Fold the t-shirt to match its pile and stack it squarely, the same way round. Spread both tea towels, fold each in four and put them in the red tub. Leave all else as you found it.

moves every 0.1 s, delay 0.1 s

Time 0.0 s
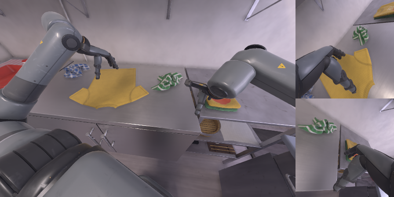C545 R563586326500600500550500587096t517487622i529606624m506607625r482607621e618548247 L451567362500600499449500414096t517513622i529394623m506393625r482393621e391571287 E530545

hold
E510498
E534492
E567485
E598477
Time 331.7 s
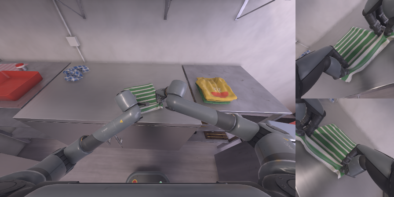C549 R521626352500600498460502592000t516537623i524553626m506554625r487549622e606589280 L482626341500600498511498401000t516466624i524450625m506449625r487453621e418614266 E500549

hold
hold
hold
hold
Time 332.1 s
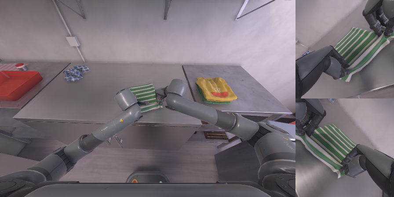C549 R521625352500600498460502592000t516537623i524553626m506554625r487549622e606589280 L482625341500600498511498401000t516466624i524450625m506449625r487453621e418614266 E500549

hold
R500496504 L499496503
R499491507 L498492506
R498488510 L497489510
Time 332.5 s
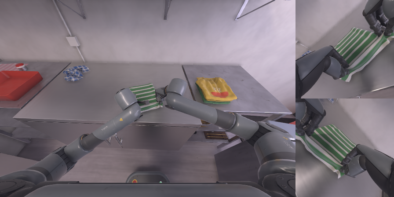C549 R521624354500600498460502592000t516537623i524553626m506554625r487549622e606588281 L482624342500600498511498401000t516466624i524450625m506449625r487453621e418614267 E500549

R497488512 L496488512e500493511
R497487515 L495487514e500492513
R496487516 L495487516
R496487519 L494487518
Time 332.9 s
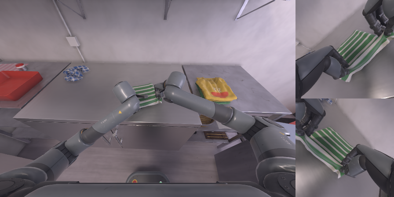C549 R520619359500600498460502592000t516537623i524553626m506554625r487549622e603586285 L480619347500600498511498401000t516466624i524450625m506449625r487453621e419611271 E500549

R495488521 L494486520
R495489521 L494489522
R495491522 L493491522
R495496522 L493495522
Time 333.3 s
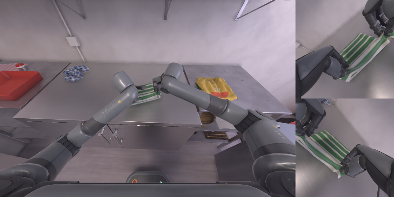C549 R518615366500600498460502592000t516537623i524553626m506554625r487549622e598584291 L478615355500600498511498401000t516466624i524450625m506449625r487453621e420608277 E500549

R495501521 L493501521
R496506519 L494506519
R497509518 L494509517
R497511516 L495510515
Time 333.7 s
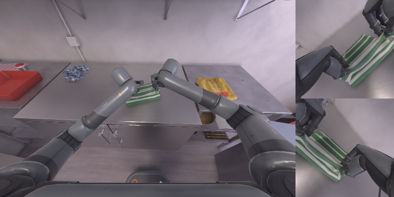C549 R515615376500600498460502592000t516537623i524553626m506554625r487549622e593583296 L476615364500600498511498401000t516466624i524450625m506449625r487453621e421606281 E500549

R498510513 L495510513
R500506507 L496506507
L498502502
R501500500
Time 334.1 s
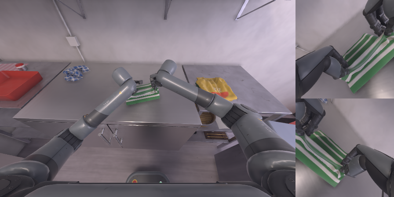C549 R514619381500600498460502592000t516537623i524553626m506554625r487549622e589583297 L474619369500600498511498401000t516466624i524450625m506449625r487453621e421605281 E500549

hold
hold
hold
hold
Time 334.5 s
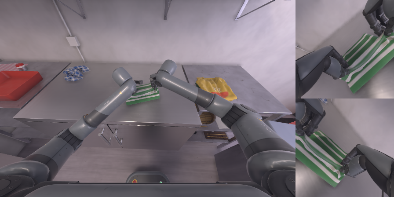C549 R514618381500600498460502592000t516537623i524553626m506554625r487549622e589583298 L474619369500600498511498401000t516466624i524450625m506449625r487453621e421605282 E500549

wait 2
R501501501
R500504504500499499500 L497503503500499500500
R498506508 L495506507
R497509512501499500500 L494508510501499500500
R497510514501498500500 L493510511501498500500
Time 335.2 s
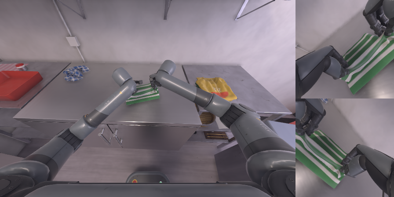C549 R513620383501600498459502591000t516537623i524553626m506554625r487549622e587583299 L474620370500600498512498401000t516466624i524450625m506449625r487453621e421605282 E500549

R497511515501498500500 L493511512
R497512516 L493511513501499501500
R497512515501499500500 L493511513501499501500
R497512515501499500500 L493511512501499500500
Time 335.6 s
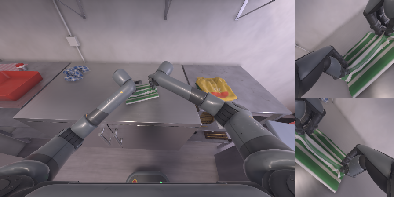C549 R511625389500600499457501590000t516537623i524553626m506554625r487549622e582584301 L472624376500600499514499401000t516466624i524450625m506449625r487453621e422605283 E500549

R498511514 L494510511
R499510512 L494510510
R500508510 L495508508
R501506508 L496507506
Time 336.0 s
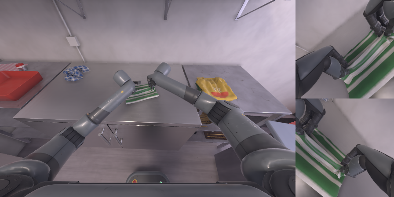C549 R509629394500600500456500590000t516537623i524553626m506554625r487549622e576584302 L470629381501600500515500401000t516466624i524450625m506449625r487453621e423604284 E500549

R502503505 L497504504
hold
hold
hold
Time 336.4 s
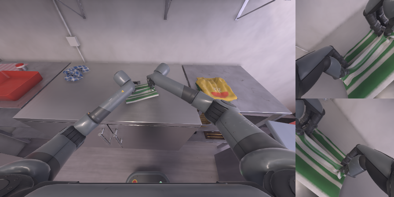C549 R508631396500600500456500590000t516537623i524553626m506554625r487549622e574583303 L469631383501600500515500401000t516466624i524450625m506449625r487453621e424604284 E500549

R502501501t504530487i498481492m500492496r500502500 Lt504468486i499518492m500508495r500497501
R502501503t502509496i500500499m500507500r499511501 L497501502t502489496i500498500m500492500r499485502
Rt500483500i502522500m500524500r497530502 Lt500515500i502474502m500476501r497467502
R502500503t500473501i503527500m500528500r497531501 L497500502t500526500i503470500m500473500r497468500
R500500502t500469501i502525499m500523499r498520499 L498499502t500530500i503473498r498479498
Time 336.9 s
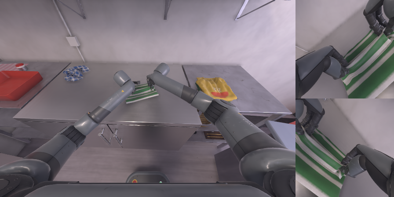C549 R508631397500600500456500590006t517538622i524557626m506562625r486561623e574583303 L469631383500600500515500401006t517464623i524443626m506441625r486438623e424604284 E500549

R498499501t500483500i501515498m500511499r499507497 L500498502t500516500m500486499
R499499501t500495500i501506499m500503500r500504498 L500498502t500505500m500493500r500497499
R499499501 Lm500496500
R500499501t500501500 L500499501t500499500
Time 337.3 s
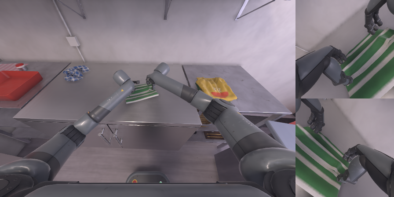C549 R508631398500600500456500590058t517509624i527583625m506584624r484581621e573583304 L468630384500600500515500401058t517491624i527417624m506417625r484417621e424603285 E500549

R500498501
R500497501 L500498500
R500497500 L500497500
R500495500 L500494500e497496503
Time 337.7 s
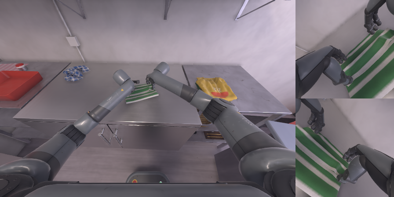C549 R508630398500600500456500590057t517510624i527584625m506584625r484584621e573582304 L468630384500600500515500401057t517490624i527416624m506416625r484416621e424603285 E500549

R500491500 L500491500
R500489500e504493502 L500489500
R500489499 L500489499
R500489498 L501488499
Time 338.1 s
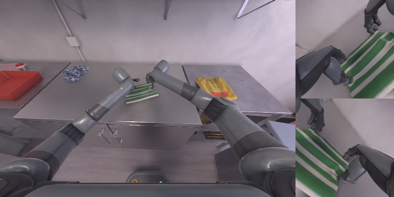C549 R508627399500600500456500590057t517510624i527584625m506584625r484584621e573581305 L468626385500600500515500401057t517490624i527416624m506416625r484416621e423602286 E500549

R501488497 L501488497
R502489493 L502489493
R503489489 L503490490
R504489487 L504489487
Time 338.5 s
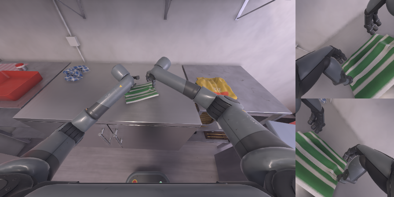C549 R509622397500600500457500590057t517510624i527584625m506584625r484584621e576579304 L469622383500600500515500401057t517490624i527416624m506416625r484416621e423601287 E500549

R505490486 L505489486
R503494490 L503494491
L501499497
L500500500
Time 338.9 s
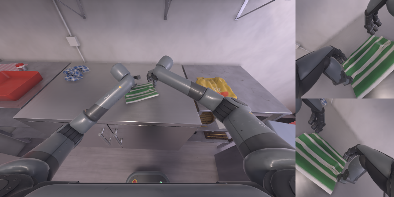C549 R510618392500600500456500590057t517510624i527584625m506584625r484584621e581580303 L470618378500600500515500401057t517490624i527416624m506416625r484416621e422602286 E500549

hold
hold
hold
hold
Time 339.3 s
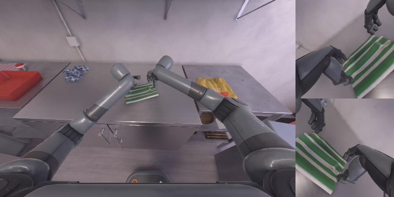C549 R510618392500600500456500590057t517510624i527584625m506584625r484584621e581580303 L470618378500600500515500401057t517490624i527416624m506416625r484416621e422602285 E500549

L501500499
hold
hold
hold
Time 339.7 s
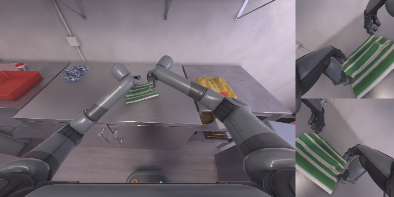C549 R510618392500600500456500590057t517510624i527584625m506584625r484584621e581580303 L471617378500600500515500401057t517490624i527416624m506416625r484416621e422602285 E500549

E508498
E530491
E563482
E596472
E619465
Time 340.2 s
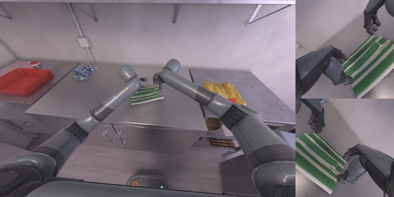C547 R521618391500600500463500593057t517510624i527584625m506584625r484584621e586580297 L481618379500600500508500400057t517490624i527416624m506416625r484416621e426602291 E504547

E627463
E620465
E597472
E563482
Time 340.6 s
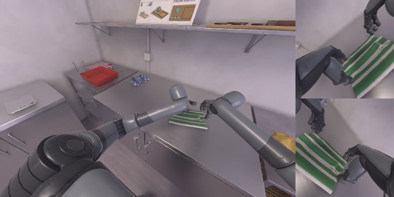C538 R604622355500600500518500598057t517510624i527584625m506584625r484584621e609584241 L564621367500600500454500411057t517490624i527416624m506416625r484416621e470606321 E536538

hold
hold
hold
hold
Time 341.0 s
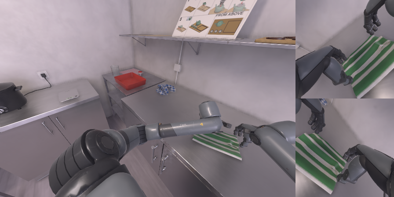C535 R629623330500600500539500592057t517510624i527584625m506584625r484584621e609585218 L592623350500600500436500423057t517490624i527416624m506416625r484416621e491607325 E549535

hold
hold
R496501495t500501500i500499500m500499500r500499500 L496501494t500499500i500502501m500501500r500501500
R491502490t500504500i500498500r500497500 L492502488500499500500t500496500i500503501r500503500
R489504485500499500500t500502500m500498500r500498500 L490504484t500498500i500503500m500502500r500502500
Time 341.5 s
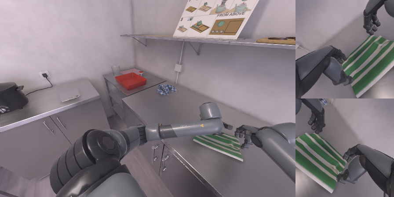C535 R628623328500600500539500592056t517511624i527583625m506583625r484583621e609585216 L591623348500600500436500424057t517490624i527417625m506417625r484416621e490608325 E549534

R488505484t500505500i500497500r500496500 L490505482500499500500t500495500i500503500r500504500
R489507485500499500500t501514498i499492499m500495499 L490507483t501486498i499508499m500505499
R489508487t500502500i500496500m500496500r500497500 L491509484t500497500i500503500m500504500r500503500
R492510489t500504500i500497500m500497500 L493510488500499500500t500496500i500504500m500503500
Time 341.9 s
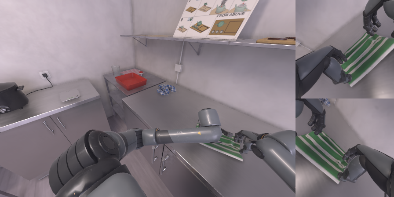C534 R623626321500600500538500593042t517520623i526577624m506580624r485579621e610588210 L587626341501600500437500423042t517481623i526423625m506420624r484420621e487611323 E549534

R494510492t499495500i500501500 L494511491t499505500i500498500
R496510495500499500500t500497500i500501500 L496510494t500503500
R498511496 L498511496
R499510497 L499510498
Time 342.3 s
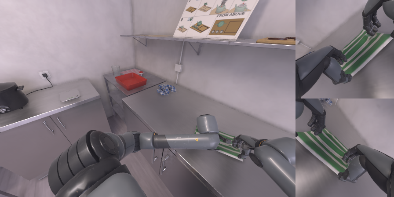C534 R621630318501600500537500593045t517517623i526578624m506578625r485578621e609591205 L585630337501600500437500422045t517484623i526422625m506422625r485421621e484614321 E549534

R499509498t500499500 L499509499e496499501
L499505499
hold
R500500500
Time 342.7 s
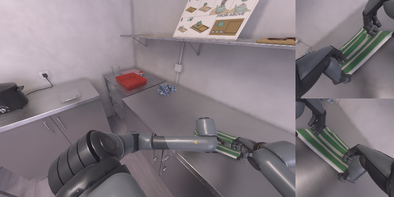C534 R620633317500600500537500593046t517516623i526578625m506578625r485578621e609593204 L584633337500600500437500422045t517484623i526422624m506422625r485421621e482614320 E549534

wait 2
R500502501 L501502501
R501504502 L501504502
R501507502 L501506502
R501508502 L501507502
